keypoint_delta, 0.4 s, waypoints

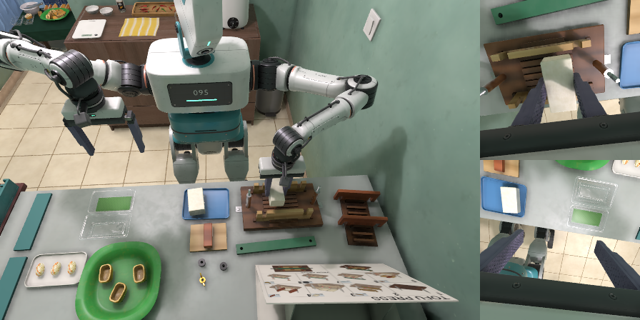R -337 601 480, 0 100 0, -100 0 -9, 128. L 134 788 454, 0 100 0, -100 0 -6, 46. Base. Camera 1712, 2 80 59, 100 -2 0

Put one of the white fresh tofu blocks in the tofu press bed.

R500500500 L500504500504500500495500499 B500500500
